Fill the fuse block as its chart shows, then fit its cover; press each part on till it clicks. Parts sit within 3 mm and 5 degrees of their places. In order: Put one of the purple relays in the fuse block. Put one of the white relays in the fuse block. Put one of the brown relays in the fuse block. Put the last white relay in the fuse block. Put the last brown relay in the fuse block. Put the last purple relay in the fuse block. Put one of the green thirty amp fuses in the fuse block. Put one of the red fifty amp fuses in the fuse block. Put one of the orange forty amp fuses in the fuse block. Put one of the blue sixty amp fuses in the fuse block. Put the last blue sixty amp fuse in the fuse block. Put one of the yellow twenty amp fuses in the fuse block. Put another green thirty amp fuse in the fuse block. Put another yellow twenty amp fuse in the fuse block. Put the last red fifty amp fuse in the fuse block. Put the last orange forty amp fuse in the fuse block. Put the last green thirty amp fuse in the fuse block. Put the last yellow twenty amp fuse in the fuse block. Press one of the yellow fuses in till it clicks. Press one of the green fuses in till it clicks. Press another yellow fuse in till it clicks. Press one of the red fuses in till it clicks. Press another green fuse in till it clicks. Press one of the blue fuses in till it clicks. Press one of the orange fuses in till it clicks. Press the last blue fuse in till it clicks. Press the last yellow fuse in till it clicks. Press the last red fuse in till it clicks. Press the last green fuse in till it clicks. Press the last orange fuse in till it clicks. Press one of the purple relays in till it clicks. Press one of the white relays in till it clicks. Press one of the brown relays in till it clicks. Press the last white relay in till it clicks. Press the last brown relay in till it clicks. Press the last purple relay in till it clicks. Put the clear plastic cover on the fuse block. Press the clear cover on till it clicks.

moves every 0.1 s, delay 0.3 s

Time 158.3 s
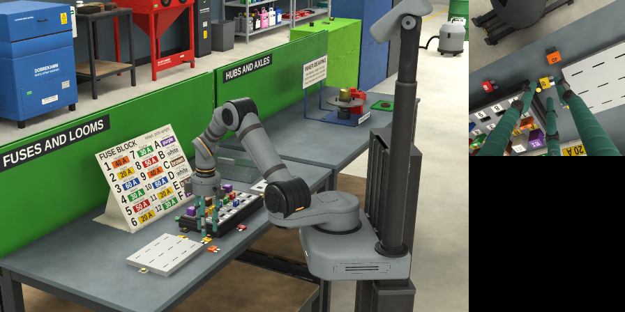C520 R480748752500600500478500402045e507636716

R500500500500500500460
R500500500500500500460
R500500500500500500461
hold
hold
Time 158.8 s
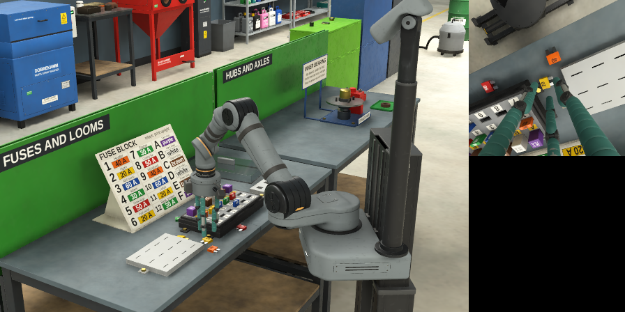C520 R480748752500600500478500402035e507636716

hold
hold
hold
hold
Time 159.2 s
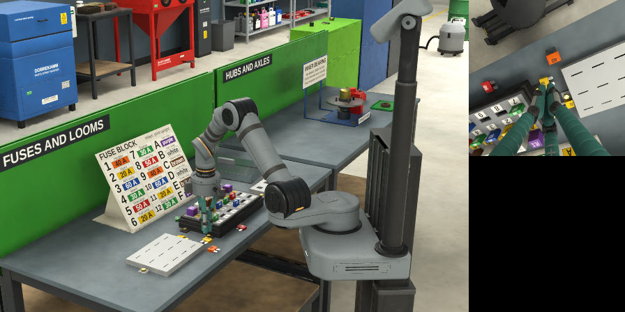C520 R480748752500600500478500402002e507636716

R500503501500497500500
R501509502499493500500
R501515502499492499500
R501518502500493499500
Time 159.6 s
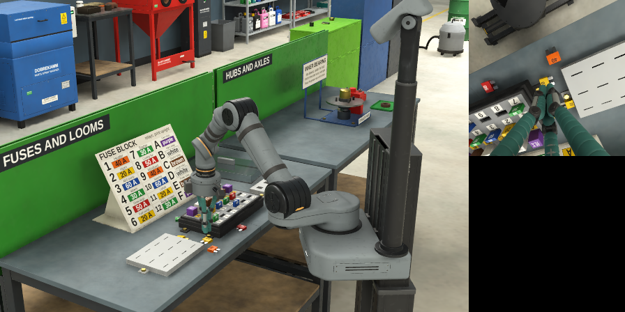C520 R480748752500600500479500402002e507636716

R501516501
R501511500
R503505498
R508504495
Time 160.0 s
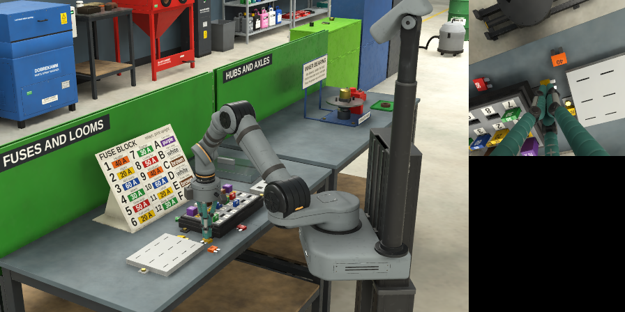C520 R480754753501600499489499401002e505639719

R515504491
R522504487
R522504486
R518504488
